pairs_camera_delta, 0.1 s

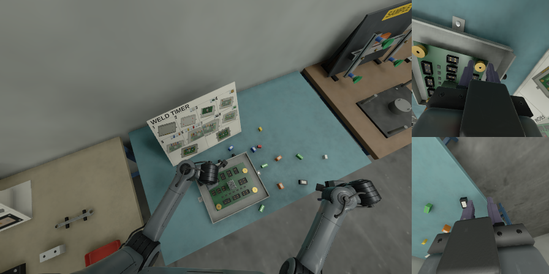R 514 256 735, 0 37 93, -4 93 -37, 32. L 10 211 799, 0 36 93, -48 -82 32, 32. Base. Camera 1714, 0 -36 -93

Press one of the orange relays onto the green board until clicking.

L: position x=+0 y=+0 z=+0 rotation rx=+0.0 ry=+0.0 rz=+0.1 grip=+7 | base forward=+0 left=+0 turn_left=+0.0
